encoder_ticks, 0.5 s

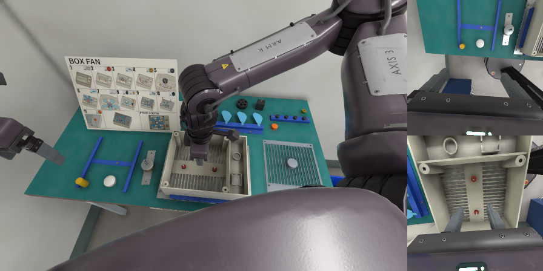R joints 105 31 -114 123 -69 3 114, 360 -94 136, 0 0 -100, -92 40 0, 48. L joints 150 58 -136 121 -82 28 -62, 400 286 299, 1 0 -100, -42 -91 0, 110. Torso joints 755. Base. Camera 120 -22 652, 51 -17 -85, -32 -95 0
3247,2397,753,3449,1258,2077,3340,48,3754,2705,503,3428,1112,2367,1346,110,755,0,0,2048

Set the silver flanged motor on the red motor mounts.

3218,2169,795,3213,1255,2144,3328,61,3756,2706,505,3431,1111,2368,1347,110,754,0,0,2048
